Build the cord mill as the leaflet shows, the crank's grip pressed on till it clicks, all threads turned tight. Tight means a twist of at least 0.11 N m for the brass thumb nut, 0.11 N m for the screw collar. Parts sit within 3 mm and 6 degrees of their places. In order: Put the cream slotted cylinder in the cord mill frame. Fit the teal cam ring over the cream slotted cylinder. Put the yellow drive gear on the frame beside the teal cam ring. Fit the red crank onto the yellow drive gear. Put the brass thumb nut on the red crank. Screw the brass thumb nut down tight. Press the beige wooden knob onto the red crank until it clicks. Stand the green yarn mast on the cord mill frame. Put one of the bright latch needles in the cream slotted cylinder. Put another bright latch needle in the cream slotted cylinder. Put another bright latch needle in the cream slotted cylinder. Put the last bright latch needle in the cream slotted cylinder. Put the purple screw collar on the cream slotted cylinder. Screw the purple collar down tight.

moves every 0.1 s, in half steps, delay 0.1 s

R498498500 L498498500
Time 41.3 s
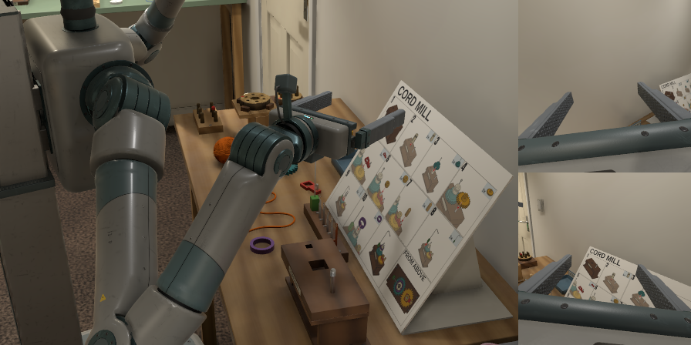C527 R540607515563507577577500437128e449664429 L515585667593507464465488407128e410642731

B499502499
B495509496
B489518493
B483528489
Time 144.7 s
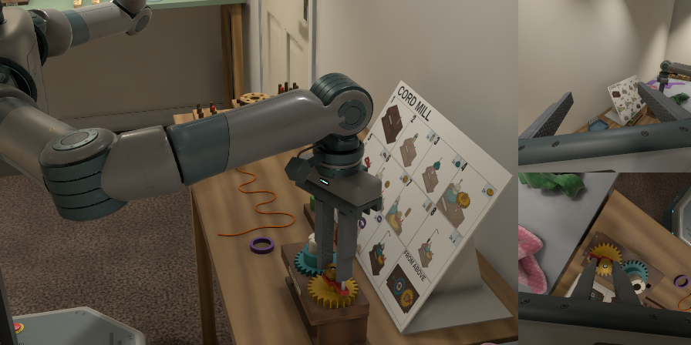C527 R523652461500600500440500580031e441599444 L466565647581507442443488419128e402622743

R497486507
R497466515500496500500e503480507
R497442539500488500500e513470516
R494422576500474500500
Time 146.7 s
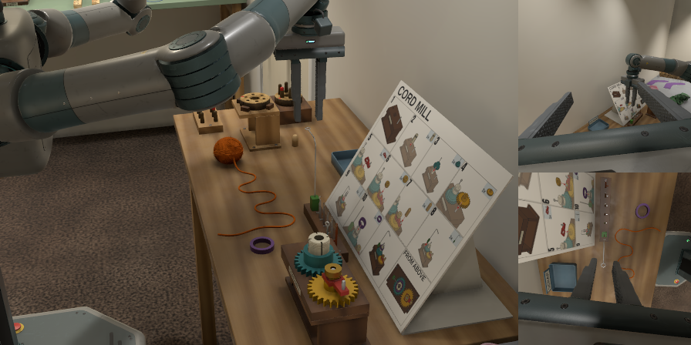C527 R520632565500600500401500487031e474582492 L466565647581507442443488419128e402622743

R491512679500450500500
R491514679500450500500
R492522676502450500500
R492536674502448500500
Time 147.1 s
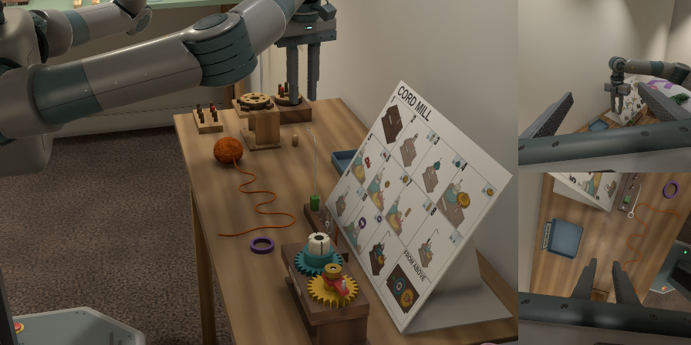C527 R519634594500600499408499460031e480582516 L466565647581507442443488419128e402622743

R492560664502446500500
R492584652502446498500
R495608633502446498500
R495626615502448498500
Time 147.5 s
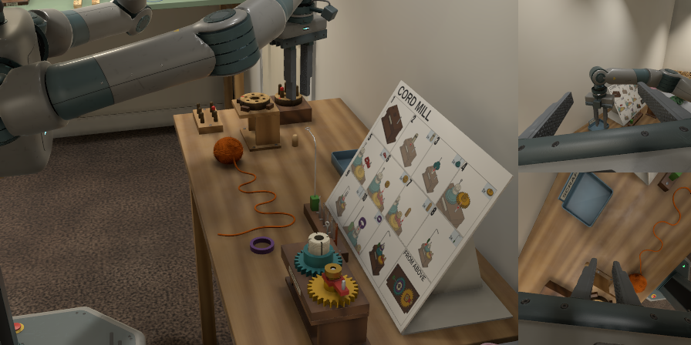C527 R518644620499600499424499435031e482586541 L466565648581507442443488419128e402622743

R495632594502454498500
R496626574502462498500
R497606551502474498500
R499582529502484500500
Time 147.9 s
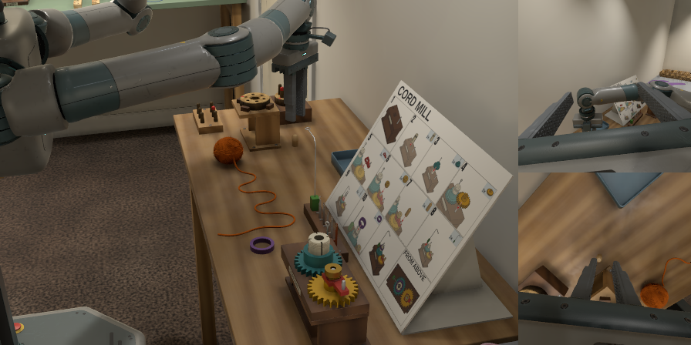C527 R517664636500600499443499418031e481598558 L466565647581507442443488419128e402622743

R498554513
R500530502
hold
hold
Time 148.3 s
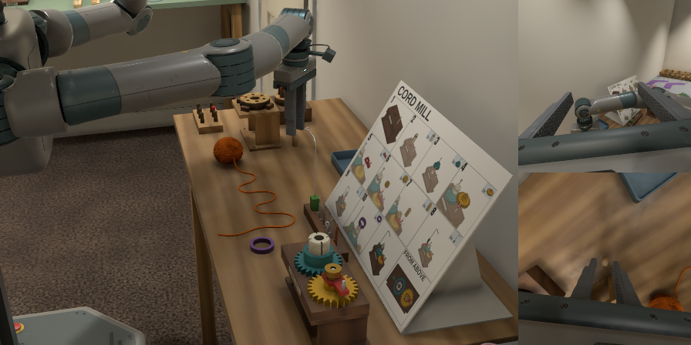C527 R517673639500600500447500415031e480605562 L466565647581507442443488419128e402622743

hold
R497498496
hold
hold
hold
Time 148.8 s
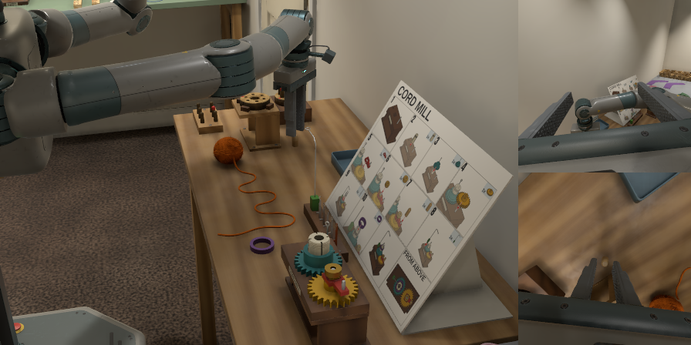C527 R517673638500600500447500415031e480605561 L466565647581507442443488419128e402622743

hold
hold
R499496496
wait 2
R497516496500500500509
R497532494
R497544494
R499540496502498498500
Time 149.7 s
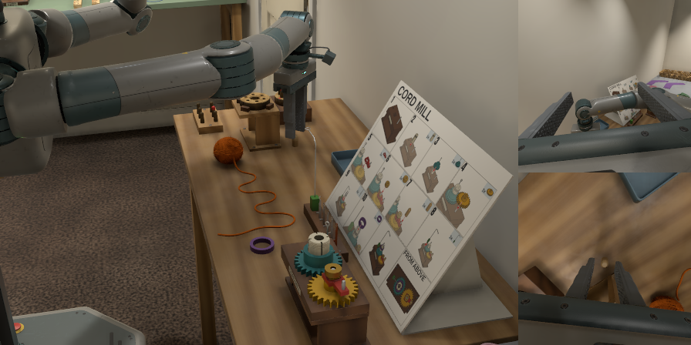C527 R517675638500600500447500415040e481606561 L465565647581507442443488419128e402622743

R498528498
hold
R498504498500500500500
hold
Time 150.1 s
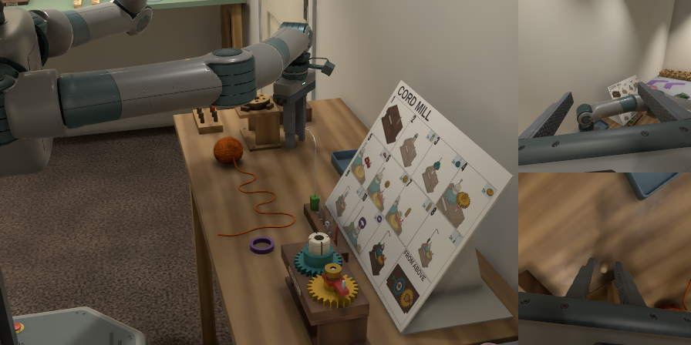C527 R517681638501600500447500415040e481609560 L466565647581507442443488419128e402622743

hold
hold
R499498496500500500469
hold
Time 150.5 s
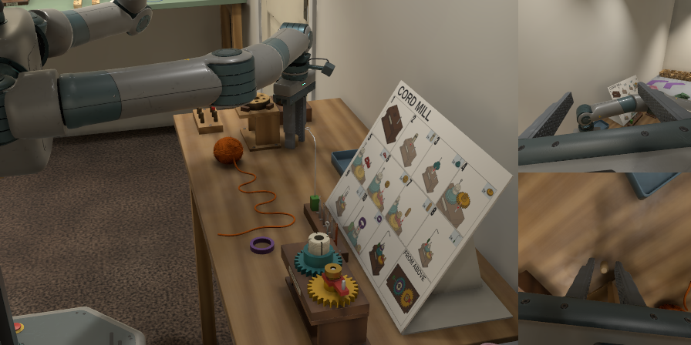C527 R517681638500600500447500415040e481609561 L466565647581507442443488419128e402622743

hold
hold
R497484496
R499462496502500500494
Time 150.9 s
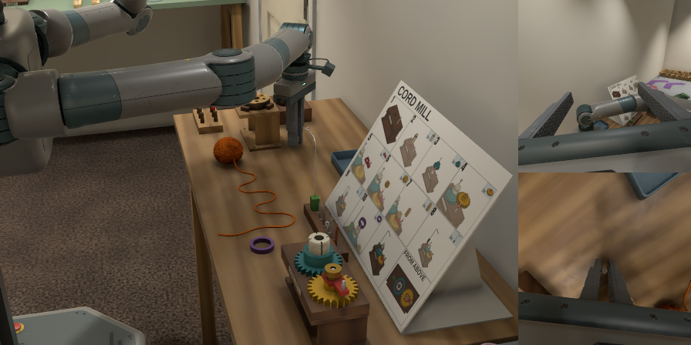C527 R517681638500600500447500415015e481609561 L466565647581507442443488419128e402622743

R499426484502504500500
R500392465500506500500
R499364443500510500500
R500346427500514500500
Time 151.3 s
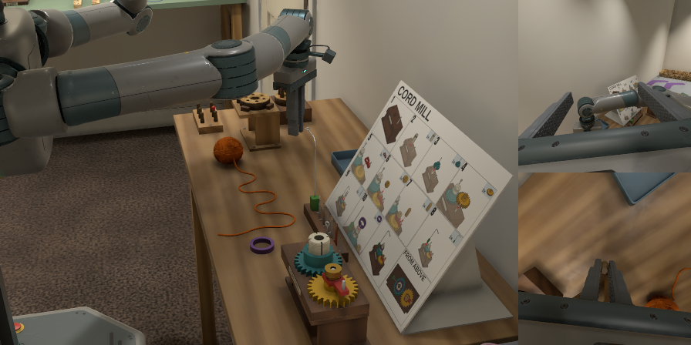C527 R517670635501600500446501416015e481604558 L466565647581507442443488419128e402622743

R501344410500516500500
R501346396500518502500
R502362380498518502500
R503380363498518502500
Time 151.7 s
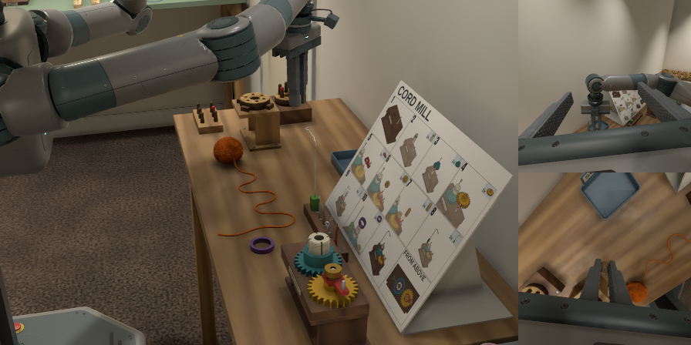C527 R518646621501600501438501421015e482590546 L466565647581507442443488419128e402622743

R503406345498518500500
R505432330500518500500
R505454322500516500500
R506468318498516502500e476490350
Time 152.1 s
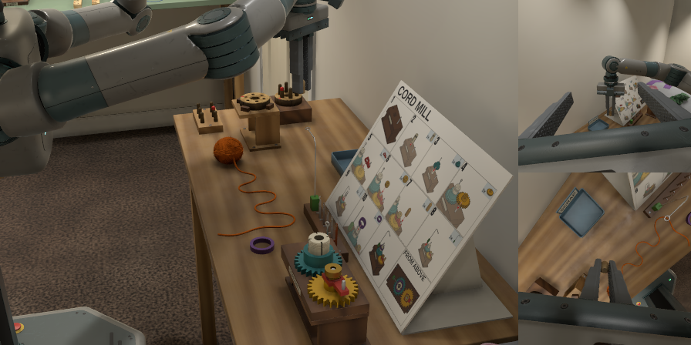C527 R519631597501600500431501428015e481582526 L466565647581507442443488419128e402622743

R506478316498516502500e469488355
R506482316498516502500e455478356
R506484316498516500500e449484361
R506488314500518500500
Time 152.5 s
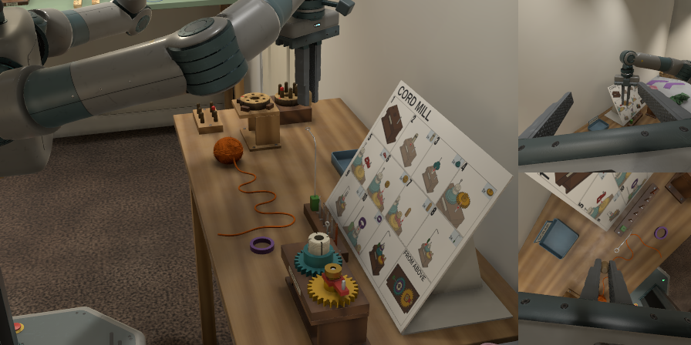C527 R520627568501600500425500434015e476579501 L466565647581507442443488419128e402622743

R506490316500518500500
R506494316500518500500
R506498316498516500500
R506500316498516500500
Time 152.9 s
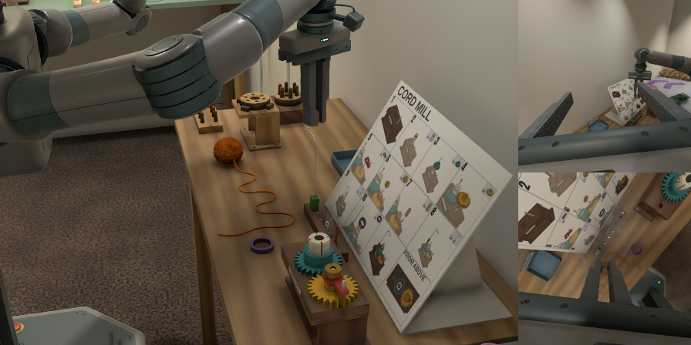C527 R522626539501600501419501442015e468580479 L466565647581507442443488419128e402622743

R506502316498516500500
R506504316498516500500e442518419
R506506316498516500500
R506506316498516500500
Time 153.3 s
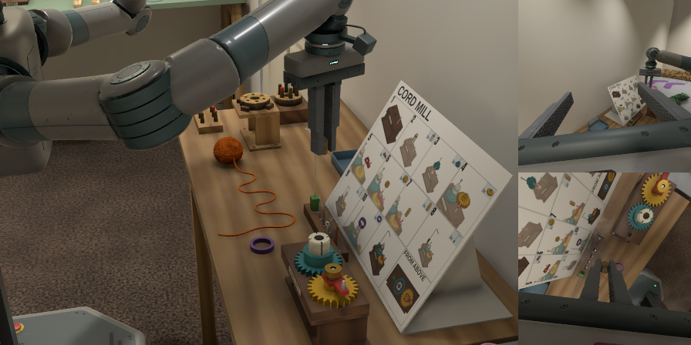C527 R523627510500600500414500449015e458584464 L466565647581507442443488419128e402622743

R504512318498516498500
R505520320498516498500
R506536324498518498500
R505556330498518498500
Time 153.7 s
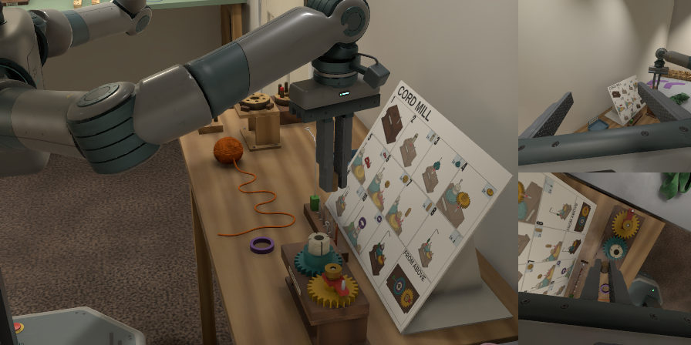C527 R525629481500600500410500457015e449587453 L466565647581507442443488419128e402622743

R504572349498516498500
R503578373498512498500
R503574408498510498500
R502564445
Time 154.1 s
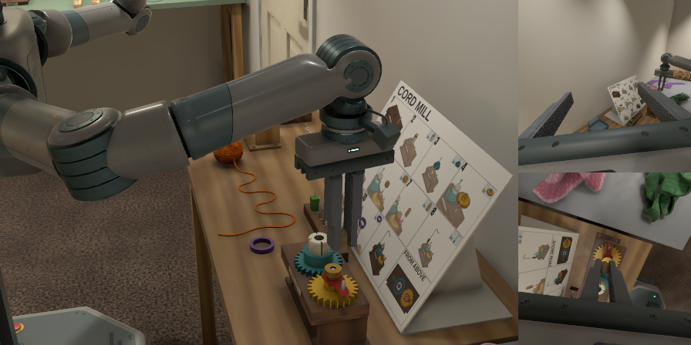C527 R525640457500600500406500465015e444593447 L466565647581507442443488419128e402622743

R499546474e495512493
R499526492
hold
hold
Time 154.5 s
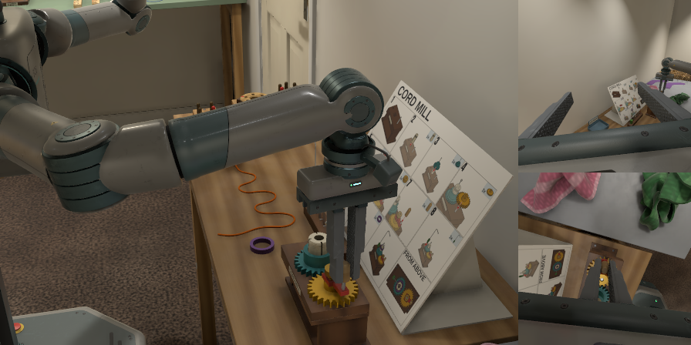C527 R526648452501600499406500466015e442596445 L466565647581507442443488419128e402622743

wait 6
R499496504
hold
R497496505
hold
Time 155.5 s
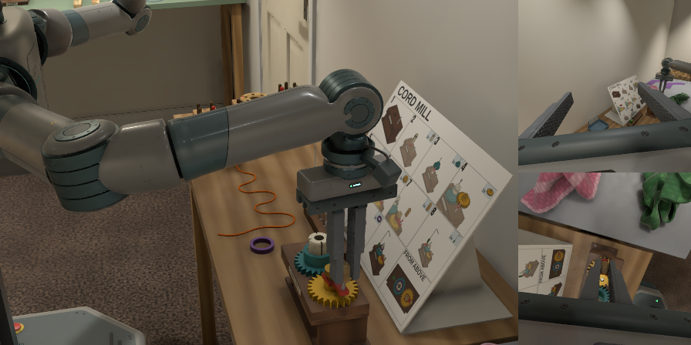C527 R526648452501600499406501466015e442596445 L466565647581507442443488419128e402622743

hold
hold
hold
R498500502502500502500
R498502502503498504500
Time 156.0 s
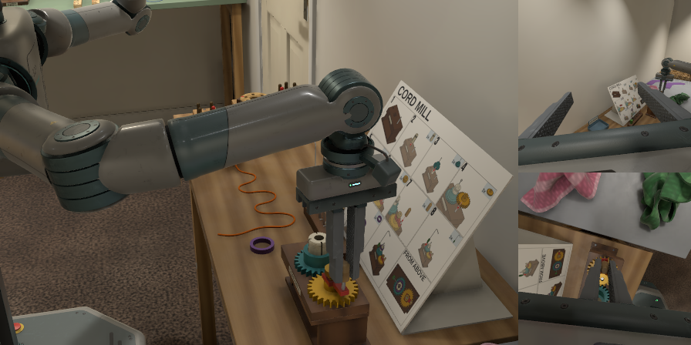C527 R526648452501600499406501466015e442596445 L466565647581507442443488419128e402622743

R498510502
R496516501
R496514501
hold
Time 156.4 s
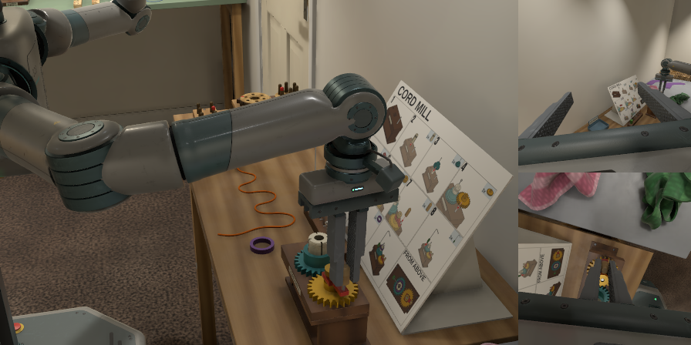C527 R526650453499600500406499466015e443597445 L466565647581507442443488419128e402622743

hold
hold
hold
hold
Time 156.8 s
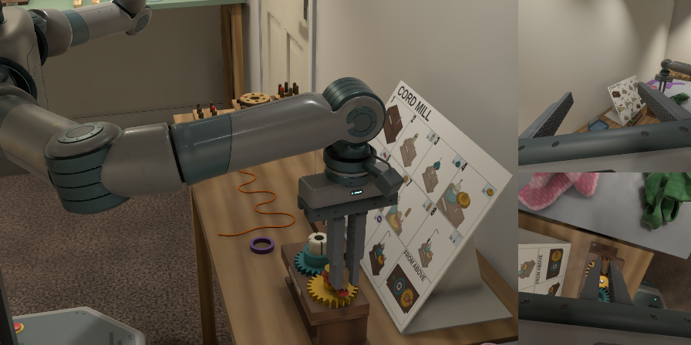C527 R526651453499600500406499466015e442597445 L466565647581507442443488419128e402622743

hold
R498504500498500500500
R498514500
R498522500
R498524498
